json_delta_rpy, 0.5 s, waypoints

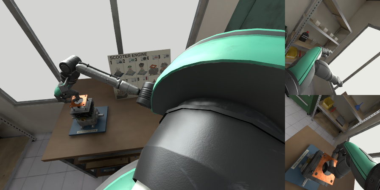R 551 -166 183, -4 -14 -99, 72 69 -13, 2, tips 19 33 107, 19 57 108, 6 44 67, -10 42 59, -22 40 54. L 402 387 519, 63 -77 -9, -78 -61 -14, 96, tips 15 12 123, 21 -106 124, 4 -106 125, -13 -107 122, -28 -104 102. Base. Head -54 48. Camera 47 -64 644, 39 -55 -74, -81 -58 0

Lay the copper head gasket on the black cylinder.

{"right": {"position": {"x": 0.9, "y": 0.6, "z": -4.1}, "rotation": {"roll": 0.0, "pitch": 0.1, "yaw": 0.1}, "grip": 0.00, "thumb": {"thumb_x": -0.4, "thumb_y": 3.0, "thumb_z": -2.1}, "index": {"index_x": 0.0, "index_y": -3.0, "index_z": -1.2}, "middle": {"middle_x": 0.0, "middle_y": 0.0, "middle_z": 0.1}, "ring": {"ring_x": 0.0, "ring_y": 0.0, "ring_z": -0.1}, "little": {"little_x": 0.6, "little_y": -0.1, "little_z": -0.1}}, "left": {"position": {"x": -0.2, "y": -0.1, "z": 0.1}}}
